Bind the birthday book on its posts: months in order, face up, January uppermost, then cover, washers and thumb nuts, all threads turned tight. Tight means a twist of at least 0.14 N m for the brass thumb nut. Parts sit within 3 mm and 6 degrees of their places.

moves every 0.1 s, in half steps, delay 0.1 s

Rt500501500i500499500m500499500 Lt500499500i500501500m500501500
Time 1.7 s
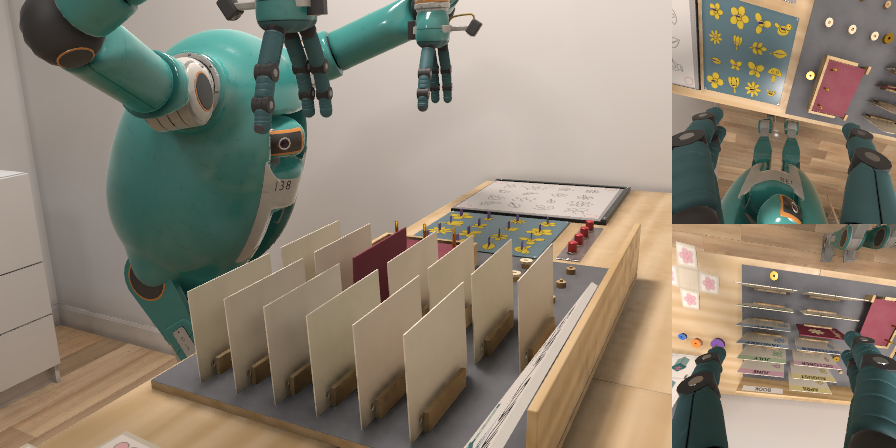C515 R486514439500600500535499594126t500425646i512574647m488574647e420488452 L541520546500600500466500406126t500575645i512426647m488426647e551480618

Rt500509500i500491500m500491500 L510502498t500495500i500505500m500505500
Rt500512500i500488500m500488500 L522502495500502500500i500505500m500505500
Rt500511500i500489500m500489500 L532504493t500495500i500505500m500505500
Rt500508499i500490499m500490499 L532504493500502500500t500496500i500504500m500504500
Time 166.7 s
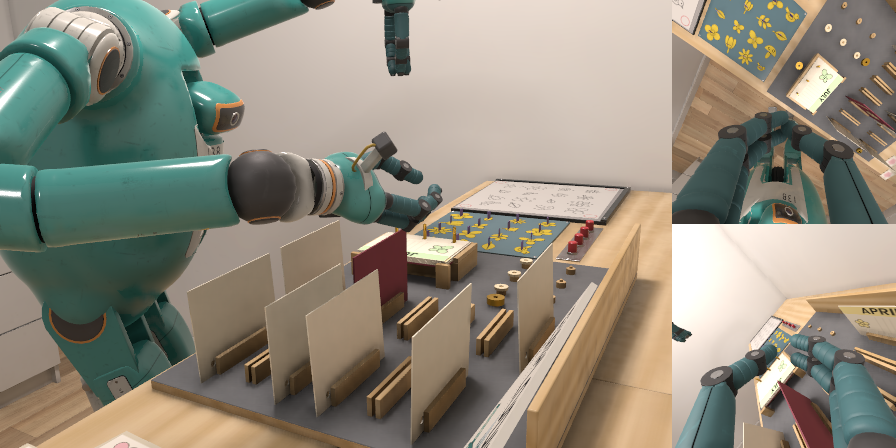C515 R523539445574518565542563435014t500484645i512515646m488515646e406528399 L526505536500600500504500400000t500505645i512497646m488497646e491467599

R487506398457470488500
R486508397457470488500
R489506398457470488500
R490506399457470488500
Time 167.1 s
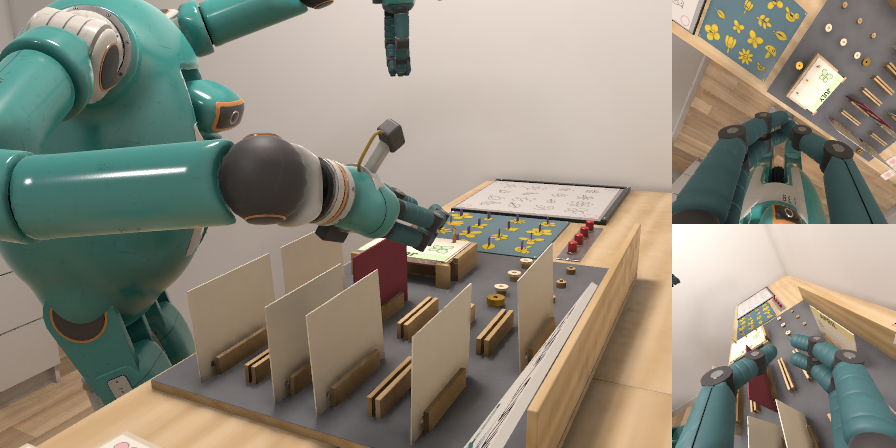C515 R520541422561534572563535430014t500484645i512515646m488515646e412523398 L526506536500600500504500400000t500505645i512497646m488497646e491467599

R488506400458470490500e555458491
R487506398458470490500e558454493
R488512406460474489500e556462497
R491528427468480492500
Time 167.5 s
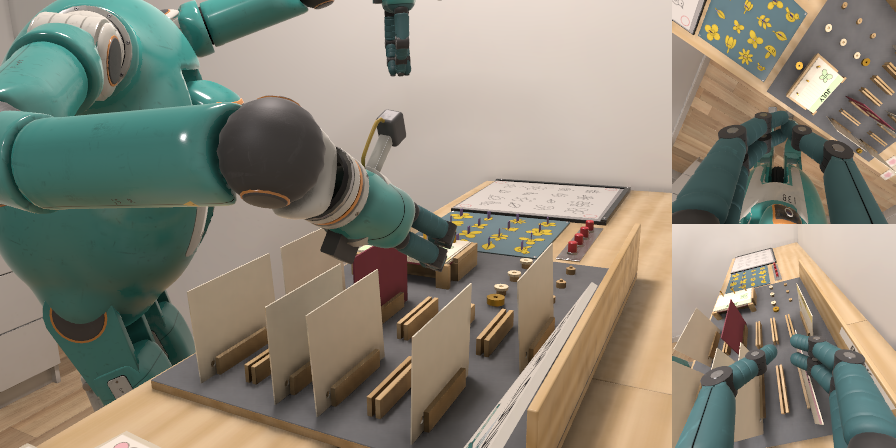C515 R517543399548552570579508440014t500484645i512515646m488515646e424515396 L526506536500600500504500400000t500505645i512497646m488497646e491467599

R495540454479486496500
R497540479
R500530496
hold
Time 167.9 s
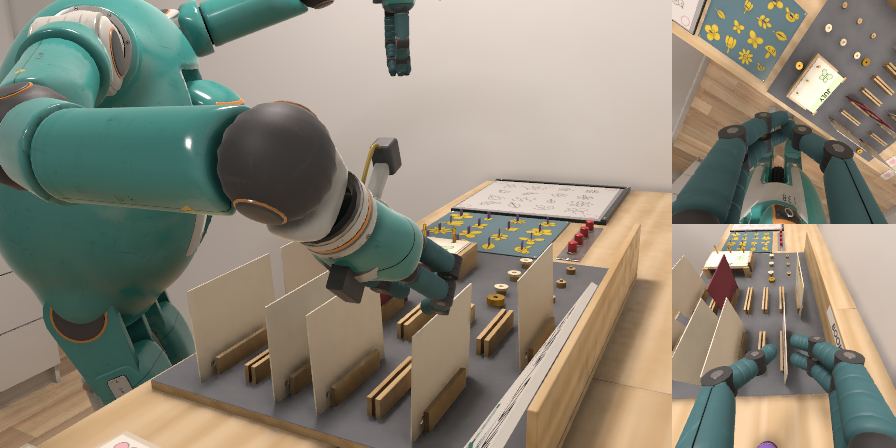C515 R515550388543561566586496448014t500484645i512515646m488515646e432514397 L526505536500600500504500400000t500505645i512497646m488497646e491467599

hold
hold
hold
hold
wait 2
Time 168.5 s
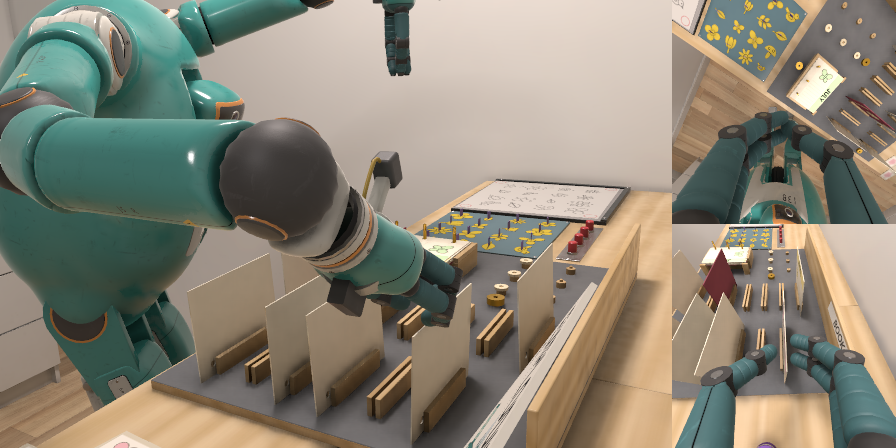C515 R515552388543562566585496448014t500484645i512515646m488515646e432515397 L526505536500600500504500400000t500505645i512497646m488497646e491467599

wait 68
R504512498501500502500
R505524498503500507500
R507530497506500508500
R507532497505500506500
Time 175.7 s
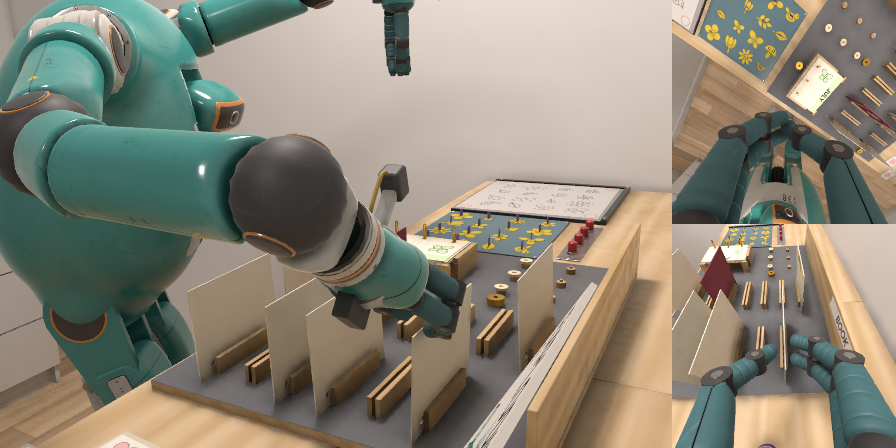C515 R516556388541562567585500448014t500484645i512515646m488515646e437516398 L526505536500600500504500400000t500505645i512497646m488497646e491467599

R504530498502500505500
R500524500t500503500i500497500m500496500
R500512500t500504500i500496500m500495500
Ri500496500
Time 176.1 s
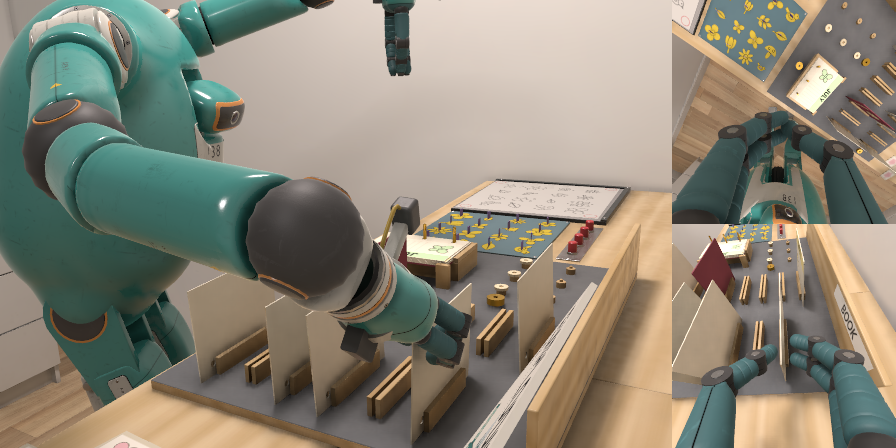C515 R516561388539562568585503448010t500486645i512513646m488512647e440518400 L526505536500600500504500400000t500505645i512497646m488497646e491467599

Rt500504500i500496500m500495500
Rt500504500i500496500m500495500
Rt500504500i500496500m500495500
Rt500504500i500496500m500496500
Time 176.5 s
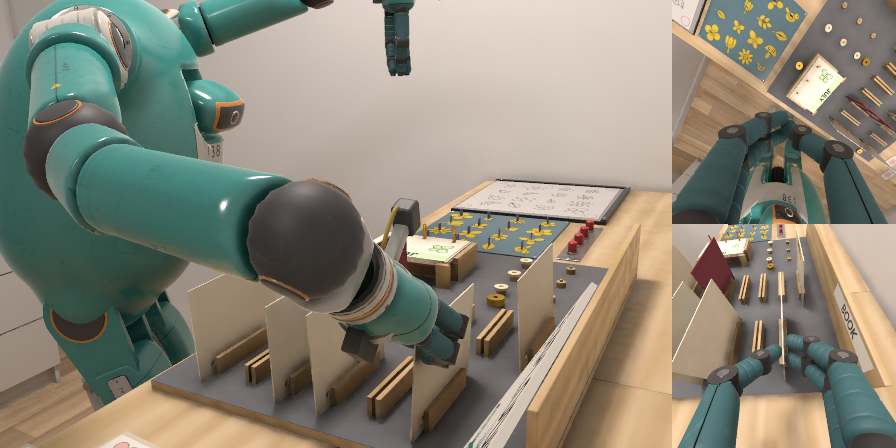C515 R516561388539562568585503448002t500490645i512509646m488507647e440518400 L526505536500600500504500400000t500505645i512497646m488497646e491467599

R500500500t500499500i500495500m500499500
Rt500504498i500498499m500496498
Rt500509496i500495497m500492496
R500498500t500514493i500492496m500490495
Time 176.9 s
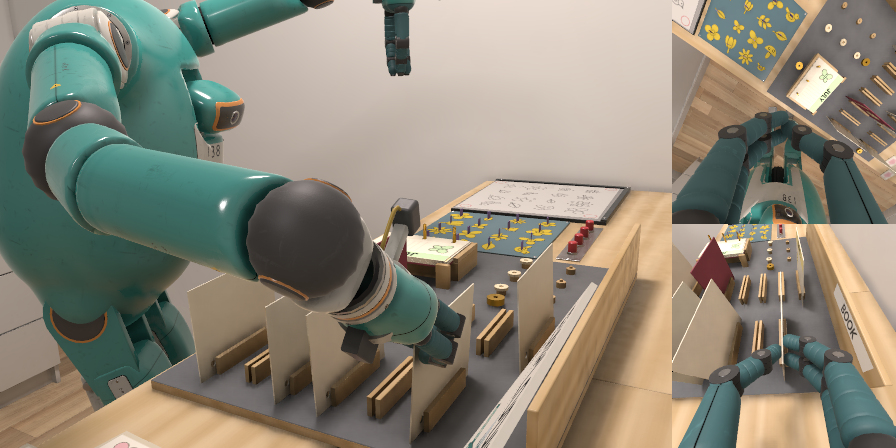C515 R516561388539562568585503448000t500490645i512506646m488506647e440518400 L526505536500600500504500400000t500505645i512497646m488497646e491467599

R500484500i500492496
R500464500m500490495
R500444500i500491496
R500428500
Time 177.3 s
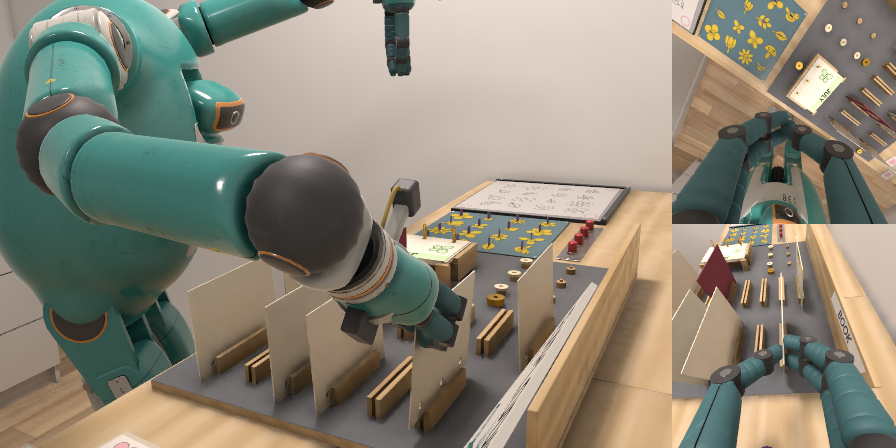C515 R517556388539562568585503448000t500492644i512506646m488505646e439516399 L526505536500600500504500400000t500505645i512497646m488497646e491467599

R500408500
R499400503
R502404514507504501500e484456490
R504416533517510503500
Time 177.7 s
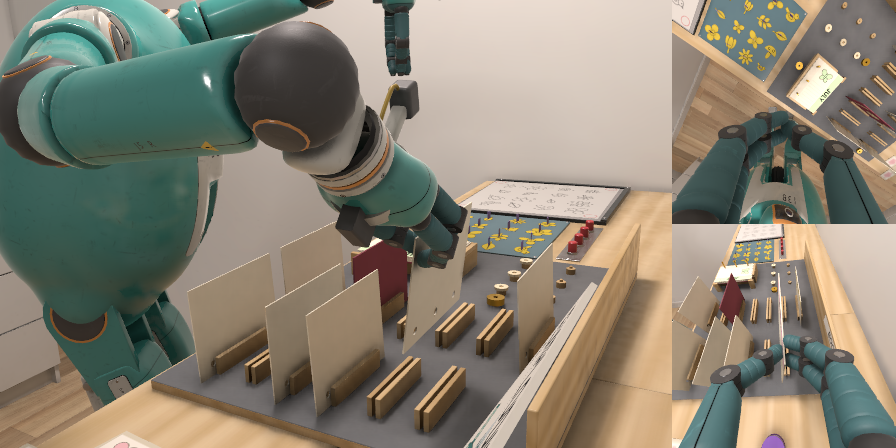C515 R517535388539562568585503448000t500492644i512506646m488505646e437508397 L526505536500600500504500400000t500505645i512497646m488497646e491467599

R506448561529516507500
R507478584541522508500
R506502596546526510500
R506506596546528510500
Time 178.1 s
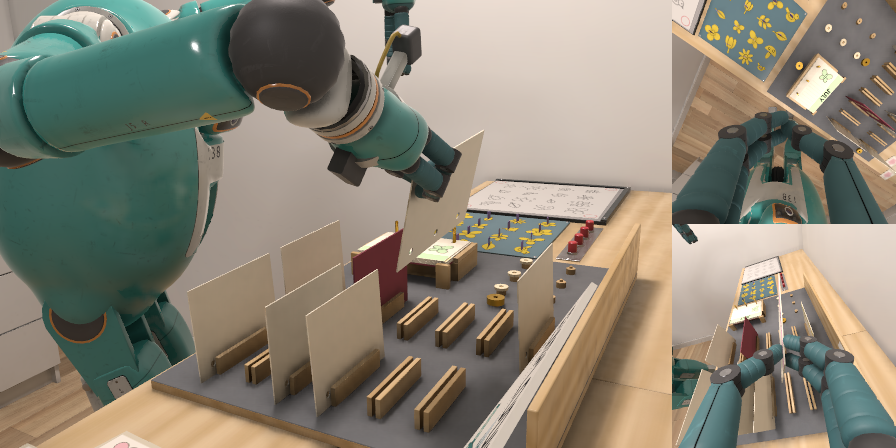C515 R518526403546547575577521440000t500492644i512506646m488505646e428508395 L526505536500600500504500400000t500505645i512497646m488497646e491467599

R506506596546528510500e438558508
R507508598548528509500e444556512
R507508598548526509500e450554516
R507508598546526510500
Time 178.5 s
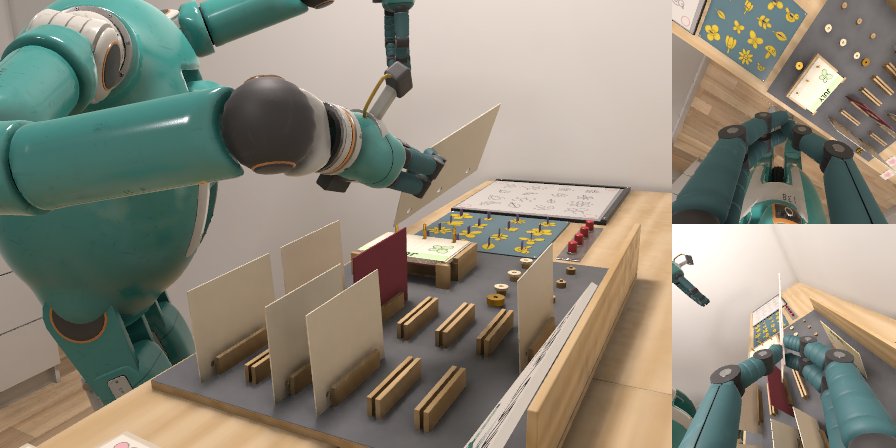C515 R520526427561521577559552439000t500492644i512506646m488505646e412522397 L526505536500600500504500400000t500505645i512497646m488497646e491467599

R509508597544528509500
R508508600546528510500e466564531
R508506600546526510500e477562532
R508504600545526508500e487542524
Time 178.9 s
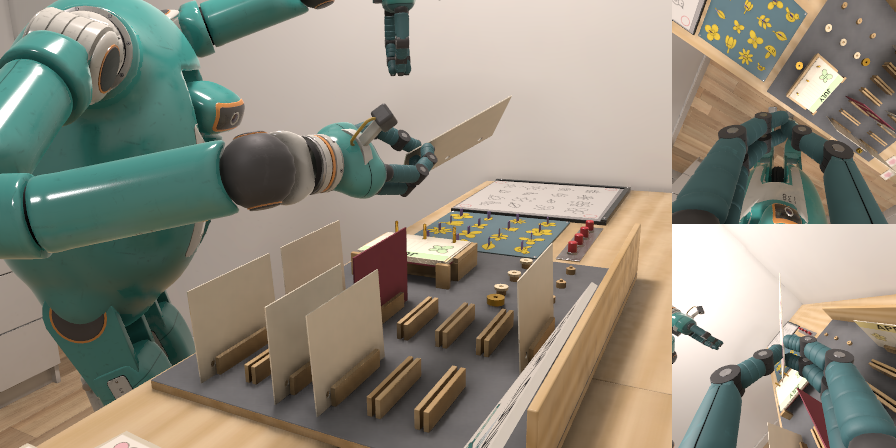C515 R522528446573504568544574449000t500492644i512506646m488505646e406532401 L526505536500600500504500400000t500505645i512497646m488497646e491467599

R507504598544526509500e499524513
R507506598544528511500
R509510601541530512500
R509520601538530516500
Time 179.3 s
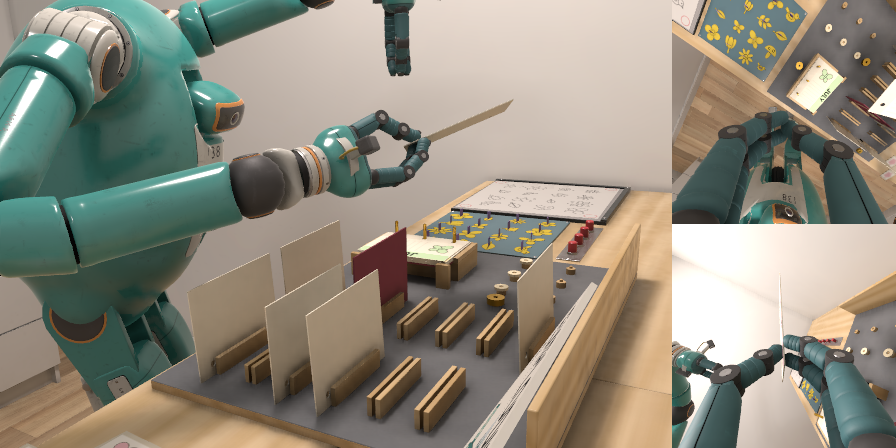C515 R524529468586489550529590469000t500492644i512506646m488505646e406538405 L526505536500600500504500400000t500505645i512497646m488497646e491467599

R509536597530532522500e588544530
R509554597521536528500e591580566
R505570599510536533500
R501582594503532536500
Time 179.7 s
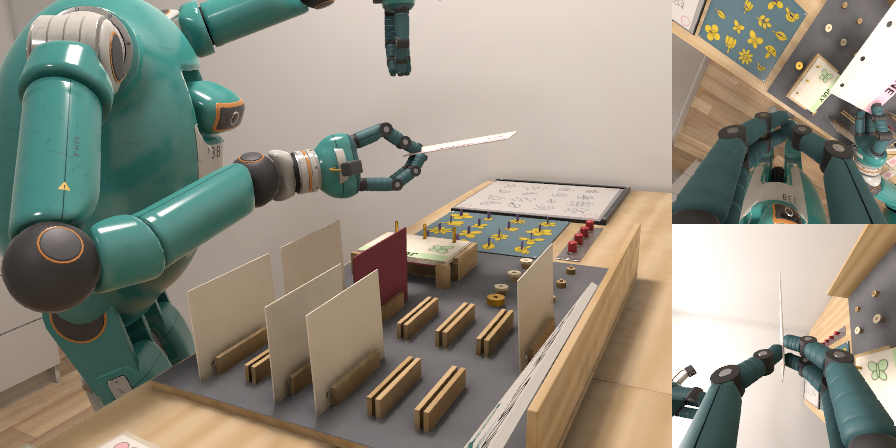C515 R526538490597497525507598484000t500492644i512506646m488505646e424548412 L526505536500600500504500400000t500505645i512497646m488497646e491467599

R481584574499524531500e514586614
R457578555499516522500
R439568530499510513500
R433552513
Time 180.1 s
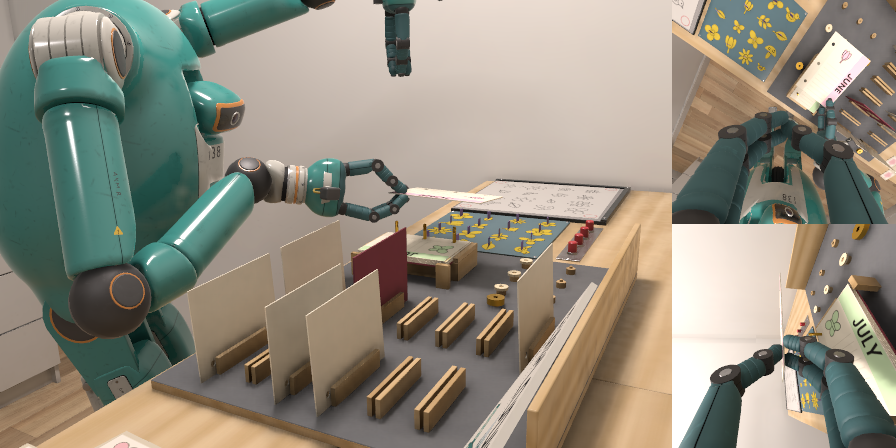C515 R520556505598517509485598485000t500492644i512506646m488505646e429567436 L526506536500600500504500400000t500505645i512497646m488497646e491467599

R444538503
R461526502
R481514502
hold
